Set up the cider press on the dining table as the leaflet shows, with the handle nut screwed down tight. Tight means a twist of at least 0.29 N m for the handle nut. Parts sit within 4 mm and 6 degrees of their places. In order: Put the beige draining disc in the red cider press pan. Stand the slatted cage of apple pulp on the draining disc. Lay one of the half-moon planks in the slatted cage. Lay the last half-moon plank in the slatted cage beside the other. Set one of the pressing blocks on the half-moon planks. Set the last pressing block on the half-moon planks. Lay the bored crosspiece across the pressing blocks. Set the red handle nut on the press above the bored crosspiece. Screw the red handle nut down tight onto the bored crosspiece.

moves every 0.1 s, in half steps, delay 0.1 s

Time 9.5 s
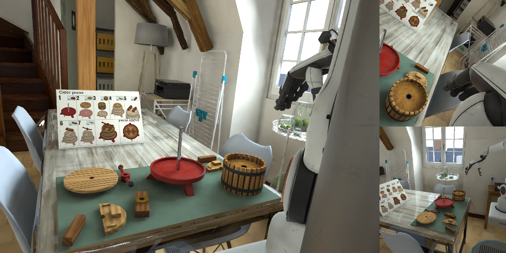C515 R589531444499600500460500592137t521482675i530650676m506651677r482650673l460647646e555453328

Rt499471480i500531476m500533477r500525482l498518487
Rt502479481i500523476m500519483r500526479l496526476
Rt499489488m500507490r500519481l498520480
Rm500504493
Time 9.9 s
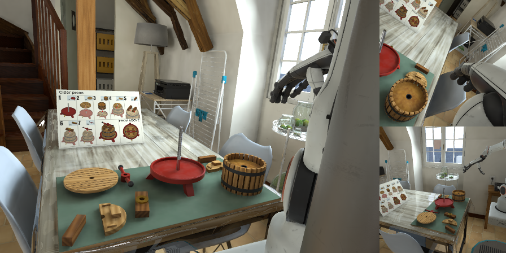C515 R589530444499600500460500592137t522449651i530683649m506680653r482682648l458671626e555453328

Rt500499498l499505494
R498500499t501502501i500498502m500499502r500498502l500499502
R484500500500498500500t501508506i500493508m500491510r500492509l502495506
R465500501500496500500t501510510i500488512m500488512r500488512
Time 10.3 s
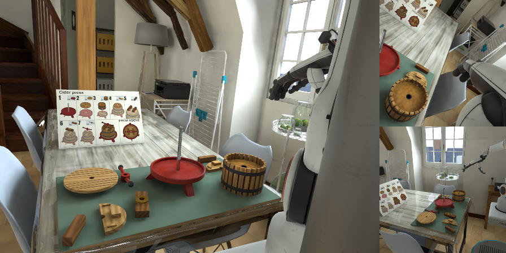C515 R588531444499600500460500592137t521449650i530683649m505682652r482684645l458672625e555453327

R443506502499494502500i500499501m500499500r500494506l500501500
R429516503499492502500t500507504i500497501m500499499r500495505l500500501
R412526505501488503500t500501502i500496504m500497503
R400530506501488503500t500502502i500496504m500496504
